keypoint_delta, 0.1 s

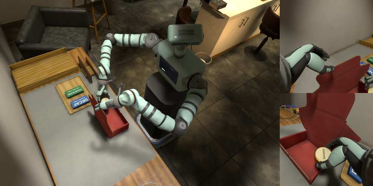R -138 1090 710, 38 87 -33, -66 0 -75, 50, tips 13 9 105, 17 72 106, 3 71 105. L -135 900 554, -42 83 36, 81 17 56, 29, tips 13 -19 105, 18 -60 105, 4 -60 105. Base. Camera 1210, 7 81 59, 100 -9 0

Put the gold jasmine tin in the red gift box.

R524501454493499501521499517t501522497i500487499m500490498 L500500500504501502496499497t500500500i500500500m500500500
